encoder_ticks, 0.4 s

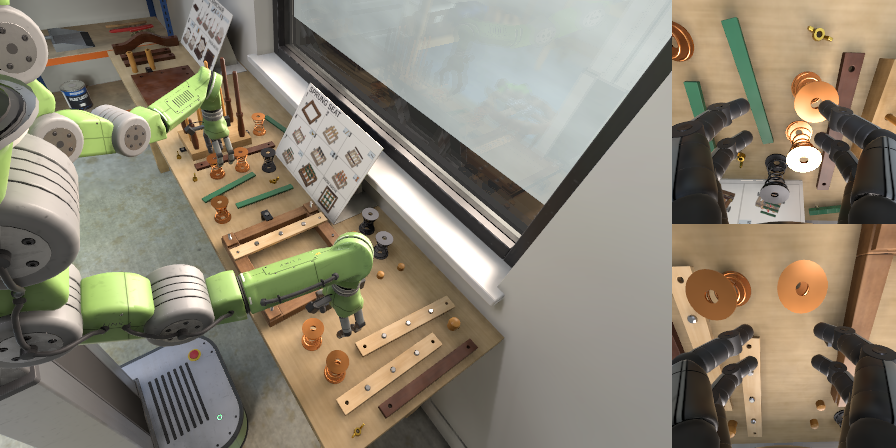R joints 8 -18 65 45 144 113 44, 480 -252 113, 0 1 -100, -1 100 1, 57, tips 19 -37 146, 18 37 147, -18 37 146, -18 -37 146. L joints 33 -2 52 42 143 112 21, 463 442 113, 0 0 -100, -1 100 0, 66, tips 18 41 147, 18 -41 147, -18 -41 147, -18 41 147. Torso joints 812. Base. Camera 192 -547 911, 42 51 -75, 83 -54 9
2142,1846,2786,2559,3685,3329,2550,57,19,-37,146,18,37,147,-18,37,146,-18,-37,146,2419,2024,2642,2527,3679,3326,2287,66,18,41,147,18,-41,147,-18,-41,147,-18,41,147,812,0,0,2048

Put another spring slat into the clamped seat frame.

2293,1972,2721,2478,3695,3297,2415,57,19,-36,146,18,37,147,-18,38,147,-18,-37,147,2419,2023,2642,2527,3678,3326,2287,66,18,41,147,18,-41,147,-18,-41,147,-18,41,147,812,0,0,2048
